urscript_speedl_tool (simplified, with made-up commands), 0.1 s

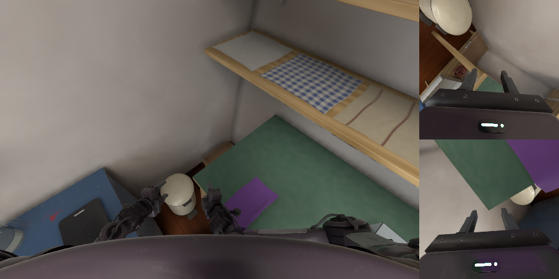R -8 757 251, -23 64 73, -14 72 -68, 55. L -207 756 258, 28 64 71, -9 -72 68, 54. Base. Head 0 54. Camera 822, 0 81 58, 100 0 0

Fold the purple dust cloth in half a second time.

right: speedl(in_tool([0.004, -0.002, 0.003, 0.00, 0.00, 0.00]), a=5)
right: rq_move(128)
left: speedl(in_tool([-0.004, 0.003, 0.007, 0.00, 0.00, 0.00]), a=5)
left: rq_move(129)
set_base([-0.033, 0.022, -0.16])
set_head([0.00, 0.00])
